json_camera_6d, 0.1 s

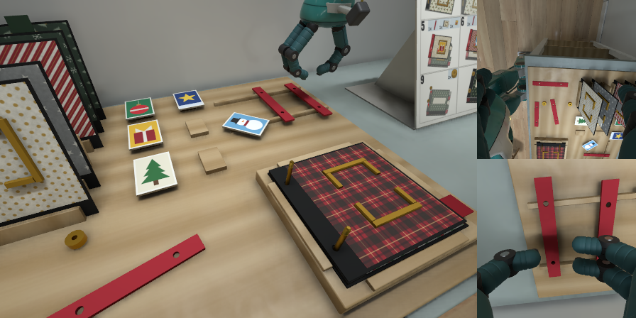R 139 -163 442, -6 74 67, -94 19 -28, 29, tips 0 -24 129, 12 22 131, -12 23 130. L -385 -51 -106, -1 74 67, -38 -63 68, 126, tips 0 75 145, 12 -74 147, -12 -74 147. Base. Head -22 42. Camera 245, 0 -74 -67
{"right": {"position": [0.139, -0.163, 0.442], "rotation": [0.337, 0.650, -0.681, -0.940, 0.189, -0.285], "gripper": 0.029, "thumb": [0.000, -0.024, 0.129], "index": [0.012, 0.022, 0.131], "middle": [-0.012, 0.023, 0.130]}, "left": {"position": [-0.385, -0.051, -0.106], "rotation": [-0.926, 0.251, -0.282, -0.378, -0.627, 0.682], "gripper": 0.126, "thumb": [0.000, 0.075, 0.145], "index": [0.012, -0.074, 0.147], "middle": [-0.012, -0.074, 0.147]}, "base": [0.000, 0.000, 0.000], "head": [-0.384, 0.734]}

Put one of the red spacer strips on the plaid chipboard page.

{"right": {"position": [0.145, -0.151, 0.461], "rotation": [0.363, 0.630, -0.687, -0.932, 0.242, -0.270], "gripper": 0.029, "thumb": [0.000, -0.023, 0.129], "index": [0.012, 0.022, 0.131], "middle": [-0.012, 0.023, 0.130]}, "left": {"position": [-0.385, -0.051, -0.106], "rotation": [-0.926, 0.252, -0.282, -0.378, -0.626, 0.682], "gripper": 0.126, "thumb": [0.000, 0.075, 0.145], "index": [0.012, -0.074, 0.147], "middle": [-0.012, -0.074, 0.147]}, "base": [0.000, 0.000, 0.000], "head": [-0.382, 0.733]}
